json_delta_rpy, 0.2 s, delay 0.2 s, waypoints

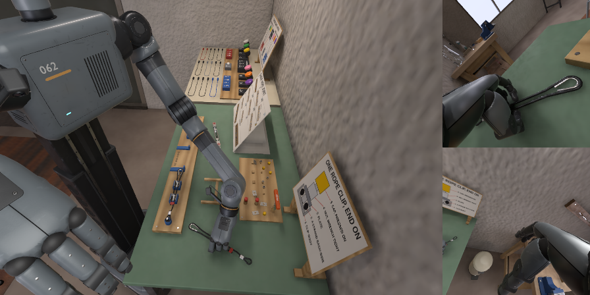R 477 -283 532, 0 0 -100, 100 0 0, 96, tips 17 -13 122, 29 106 123, 6 107 125, -18 107 121. L 510 8 -1, 1 0 -100, -19 98 0, 9, tips 17 -29 107, 26 -64 109, 6 -44 75, -13 -40 66. Base. Camera 671 -300 794, -34 65 -68, 88 47 2

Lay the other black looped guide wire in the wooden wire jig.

{"right": {"position": {"x": 0.8, "y": 0.7, "z": -0.2}}, "left": {"position": {"x": -0.5, "y": 0.5, "z": -0.7}, "rotation": {"roll": 0.3, "pitch": -0.1, "yaw": 0.3}, "grip": 0.02, "thumb": {"thumb_x": 0.0, "thumb_y": -4.0, "thumb_z": 0.0}, "index": {"index_x": -0.3, "index_y": 6.2, "index_z": -0.1}, "middle": {"middle_x": 0.0, "middle_y": 0.0, "middle_z": -2.0}, "ring": {"ring_x": 0.0, "ring_y": 0.0, "ring_z": -2.0}}, "base": {"forward": -0.5, "left": 0.0, "turn_left": 0.0}}
